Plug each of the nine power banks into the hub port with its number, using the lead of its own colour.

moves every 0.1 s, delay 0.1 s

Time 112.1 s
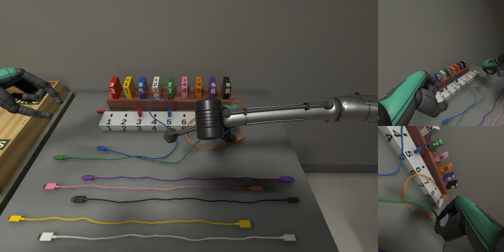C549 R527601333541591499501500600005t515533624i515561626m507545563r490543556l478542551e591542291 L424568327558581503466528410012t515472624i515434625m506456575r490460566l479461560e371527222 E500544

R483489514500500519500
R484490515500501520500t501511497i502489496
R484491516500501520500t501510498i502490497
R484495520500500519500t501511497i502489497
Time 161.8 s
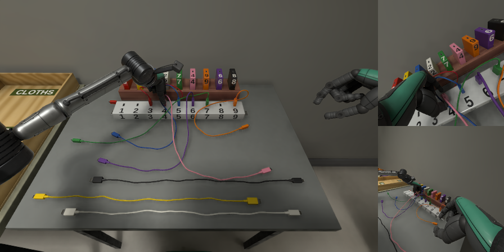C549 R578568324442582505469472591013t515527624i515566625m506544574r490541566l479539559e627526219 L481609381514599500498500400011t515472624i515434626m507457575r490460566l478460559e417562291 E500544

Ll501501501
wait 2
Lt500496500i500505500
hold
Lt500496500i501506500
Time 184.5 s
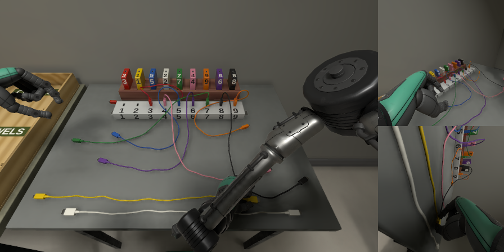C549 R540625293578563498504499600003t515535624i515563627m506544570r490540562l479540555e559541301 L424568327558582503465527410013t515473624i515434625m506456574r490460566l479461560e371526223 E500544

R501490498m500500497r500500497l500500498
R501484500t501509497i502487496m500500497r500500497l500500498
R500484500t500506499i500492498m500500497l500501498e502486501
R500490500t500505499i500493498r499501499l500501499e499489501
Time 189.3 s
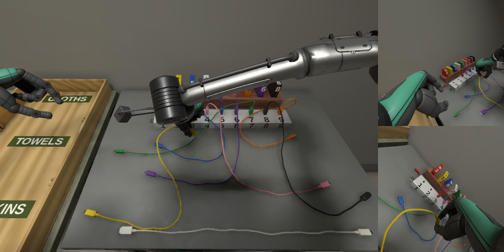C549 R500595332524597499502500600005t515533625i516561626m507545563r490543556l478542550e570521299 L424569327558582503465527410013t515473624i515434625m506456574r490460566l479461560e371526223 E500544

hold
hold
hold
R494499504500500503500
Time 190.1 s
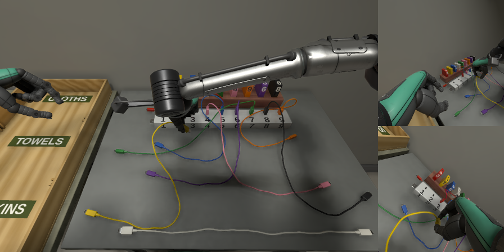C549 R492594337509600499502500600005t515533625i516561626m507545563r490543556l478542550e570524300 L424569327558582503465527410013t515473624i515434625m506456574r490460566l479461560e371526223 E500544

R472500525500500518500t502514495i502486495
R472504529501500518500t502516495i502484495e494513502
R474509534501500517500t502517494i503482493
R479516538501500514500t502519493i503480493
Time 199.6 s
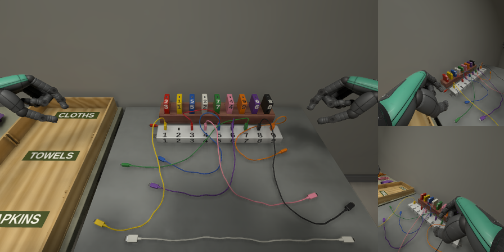C546 R577570329442582505468472591012t515527624i515567625m506544574r490540566l479539560e627528224 L423570332558581503466527410013t515473624i515434625m506456574r490460566l479461560e371525228 E500544

E464536
hold
hold
hold
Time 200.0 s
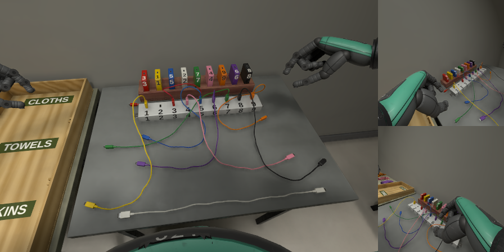C553 R564568340442582498457472586012t515527624i515567625m506544574r490540566l479539560e627525242 L411568324557581510478527406013t515473624i515434625m506456574r490460566l479461560e372523214 E493551

hold
hold
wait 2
L505505499499499505500t500499500i500502500
L511511498499497510500t500494499i500506499m500500499r500500498l500500499
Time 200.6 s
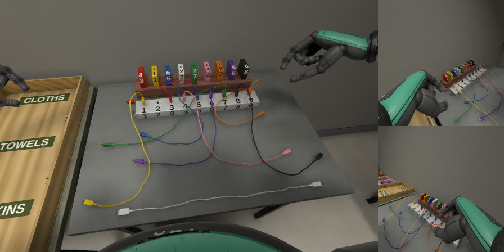C554 R563567341442582497457472586012t515527624i515567625m506544574r490540566l479539560e627525243 L410568323557582511479527406012t515473624i515434625m506456574r490460566l479461560e372523212 E492552

L516517501498495514500t500498499i500503499m499500500r500500499l501500500
L519520506498495517500t500501500i499499500m499500500r500500501
L521521509498495518500t500503501m500500501r500500501l500500501
L520521508498494518500
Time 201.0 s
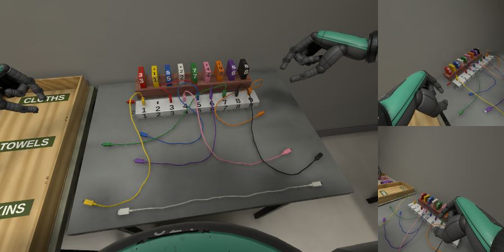C554 R563567341442582497457472586012t515527624i515567625m506544574r490540566l479539560e627525243 L417577324535593511479519404010t515471624i515436625m506456574r490460566l479461560e372522216 E492552

L520522504498493519500i500499500
L520522499498493519500i500499500
L520521496499493519500
L521522495499494519500
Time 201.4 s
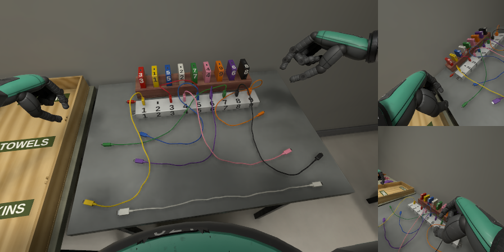C554 R563567341442582497457472586012t515527624i515567625m506544574r490540566l479539560e627525243 L424585324512599511483513402011t515472625i515435625m506456575r490460566l478461560e371527221 E492552

L521522495499494519500
L521522495498494519500
L522522494498493518500e511542538
L522524492498494518500
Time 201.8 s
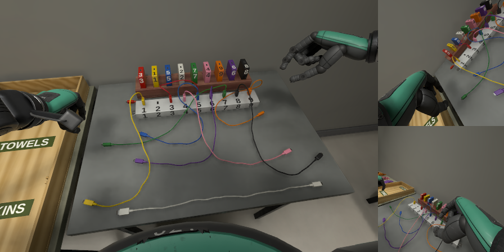C554 R563567341442582497457472586012t515527624i515567625m506544574r490540566l479539560e627525243 L432594322486599508489507401011t515472625i515435625m506456575r490460566l478461560e372541233 E492552

L523523488498494519500
L524524483497494519500
L524524481497494519500
L523524481497494518500
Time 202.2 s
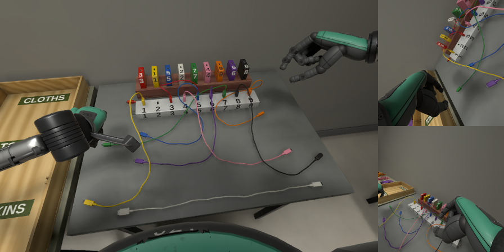C554 R563568341442582497457472586012t515527624i515567625m506544574r490540566l479539560e627525243 L441604316460592504497503400011t515472625i515435625m506456575r490460566l478461560e381559248 E492552

L518519485498495515500
L512514490499497510500
L509512492499498508500
L512512493499499507500e522526496
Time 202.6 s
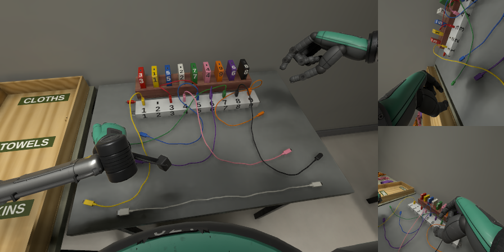C554 R563568341442582497457472586012t515527624i515567625m506544574r490540566l479539560e627525243 L448612310443582499503501400012t515472625i515435625m506456575r490460566l478461560e394573258 E492552

L512513492499499507500e534549470
L512520480498497509500e547561446
L513528467498495513500e550552440
L515529458499496513500e543534445
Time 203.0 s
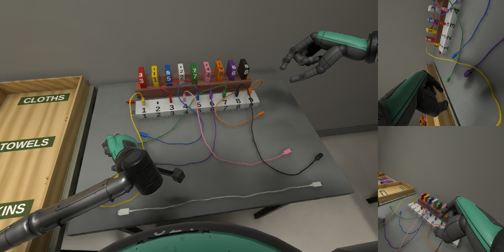C554 R563568341442582497457472586012t515527624i515567625m506544574r490540566l479539560e627525243 L453619302433574495508500400011t515472625i515435625m506456575r490460566l478461560e411593241 E492552

L515528454499497511500e532520450
L514527453499498508500e525512450
L512525454499499506500e523506449
L509520464500499505500e519502457
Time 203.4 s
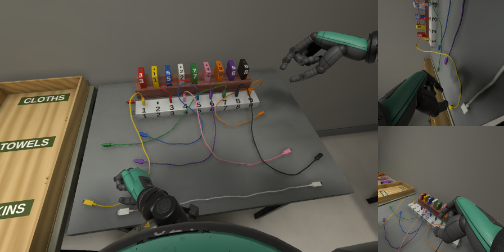C554 R563568341442582497457472586012t515527624i515567625m506544574r490540566l479539560e627525243 L457629285425566492511500401011t515472625i515435625m506456575r490460566l478461560e420599225 E492552

L505515478500499504500e515500470
L503509491e511499482
L501505497e507499488
Le504499494
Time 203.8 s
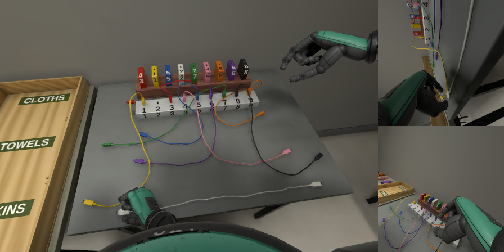C554 R563568341442582497457472586012t515527624i515567625m506544574r490540566l479539560e627525243 L459634277423563491512500401012t515472625i515435625m506456575r490460566l478461560e427599211 E492552

hold
hold
hold
L500504501
L500509502500501500500e504500495
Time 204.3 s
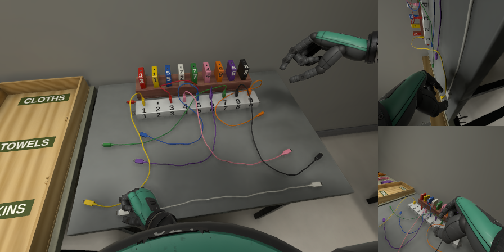C554 R563568341442582497457472586012t515527624i515567625m506544574r490540566l479539560e627525243 L459635277423563491512500401012t515472625i515435625m506456575r490460566l478461560e428599210 E492552

L500512502
L500511500
L500507500
hold
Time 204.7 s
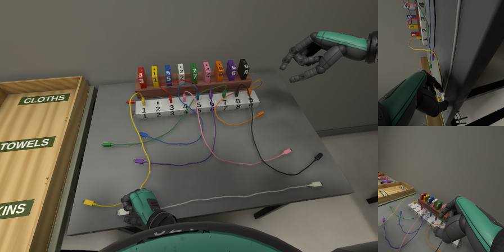C554 R563568341442582497457472586012t515527624i515567625m506544574r490540566l479539560e627525243 L459639277423563491512500401011t514472624i515435625m506456575r490460566l478461560e429599209 E492552

hold
Lt502500500
Lt502497500i500502500
Lt501494500i500504500
hold
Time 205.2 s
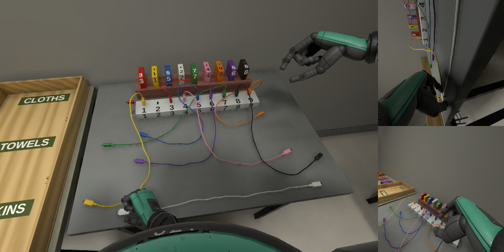C554 R563568341442582497457472586012t515527624i515567625m506544574r490540566l479539560e627525243 L459639278422562491512501401010t514471625i515435625m506456575r490460566l478461560e429599209 E492552

Lt502494500i501505500
Lt501495500i501506500
Lt501498499i500502499
Lt502493498i501507498m500500498r500500499l501500499
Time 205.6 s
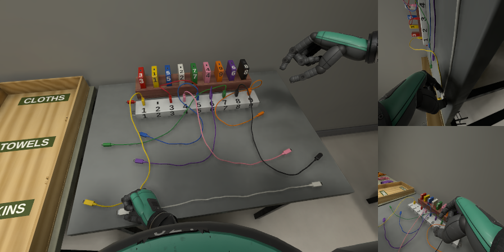C554 R563568341442582497457472586012t515527624i515567625m506544574r490540566l479539560e627525243 L459639278422562492512501401005t514467625i515437626m506456575r490460566l478461560e429599209 E492552

Lt502488496i502512496m500500497r500500497l501500497
Lt502486495i502515495
Lt502487496m500500497r500500497l501500497
L500502499i503516495m500500497r500500497l501500497
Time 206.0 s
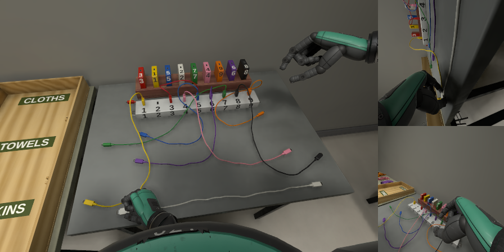C554 R563568341442582497457472586012t515527624i515567625m506544574r490540566l479539560e627525243 L459639278422562492512501401003t514465624i515437626m506456572r490460563l479461557e429599209 E492552

L500497499m500500497
L500490499m500500497r500500497l500500498
L500484500t502489497i502513496m500500497r500500497l500500498
L500484500t501493498i500508498m500500497l500500498
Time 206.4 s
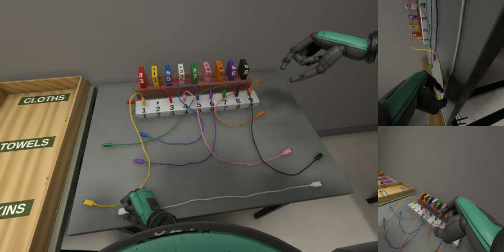C554 R563568341442582497457472586012t515527624i515567625m506544574r490540566l479539560e627525243 L459636278423563491511500401004t514465624i516438625m506456568r490460560l479461554e429599208 E492552

L500490500t501494498i500507498m500500497r500499498l500499498
Ll500499499
Lr499498500l500499500
Lr499498500l500499500
L500498500t501492498i501508498
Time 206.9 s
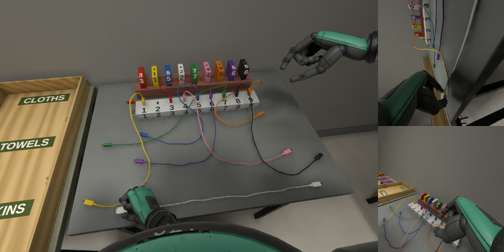C554 R563568341442582497457472586012t515527624i515567625m506544574r490540566l479539560e627525243 L459633278423563491511500401005t514466624i515438625m507456565r490459558l479460552e429599208 E492552

L500491500t501491498i502509498m500499499r500499499
L501483504500500499500i502509497l500499499
L503475517501500494500m500499499r500499498e514502497
L505472531501500489500m500500499e523504499
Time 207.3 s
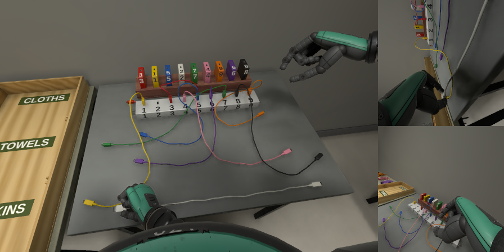C554 R563568341442582497457472586012t515527624i515567625m506544574r490540566l479539560e627525243 L460628279423564491511500401005t514466624i516438625m507455564r490457557l478459552e429599209 E492552

L506476543502499484500
L506483550503499482500
L506486553503500481500t501488496i501511497
L506487553503500481500t501486495i501513496
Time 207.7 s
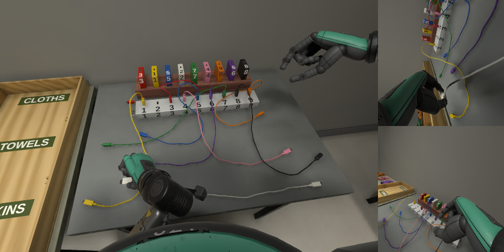C554 R563568341442582497457472586012t515527624i515567625m506544574r490540566l479539560e627525243 L463620297440580492512500401005t514466625i516438625m507455563r490457556l478458551e438601213 E492552

L506487553503500481500t502484495i502515495
L507488552504500481500t503484494i503517494e510501539
L507488552504500481500t503482493i503519493e494498547
L506488553504500481500t503481493i503520493e483495551
